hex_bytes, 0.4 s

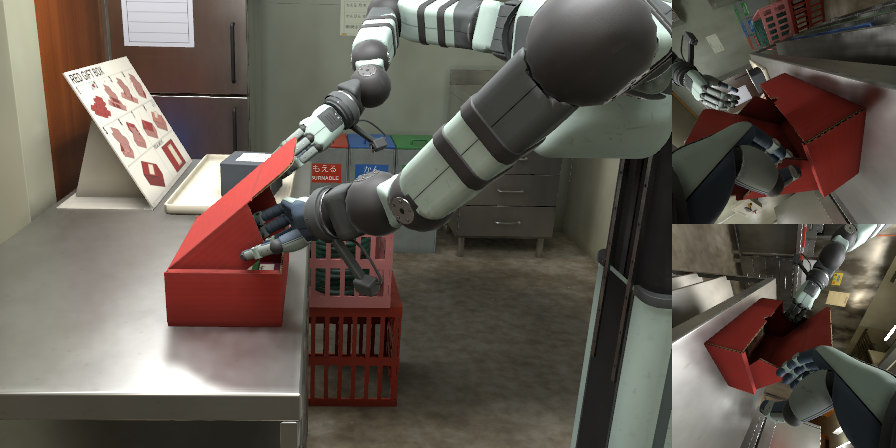R -72 247 1030, -72 69 3, -14 -10 -99, 35, tips 12 16 105, 18 63 106, 3 63 105, -10 64 102. L -102 296 785, -88 47 -3, 3 0 -100, 0, tips 12 -29 103, 17 -38 104, 4 -39 104, -11 -39 102. Base. Camera 1244, 1 31 95, 100 -2 0

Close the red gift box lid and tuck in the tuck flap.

6D57AF725878A09AB96077FF78C8008018768008008768017FD877801800800800800800800FFF800800800800800800800800800800800800800800800
